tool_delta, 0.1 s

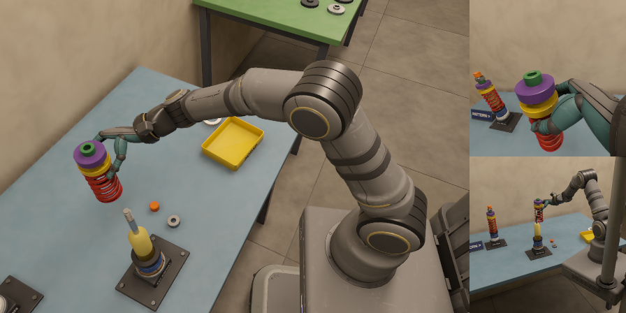R -262 585 408, -44 58 -69, -85 0 53, 53, tips 12 9 105, 18 75 107, 4 74 105. Base. Camera 852, 3 80 60, 100 -4 0

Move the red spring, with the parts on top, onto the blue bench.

R446499537498500501485t505543485i500483500m500472492 B500500500
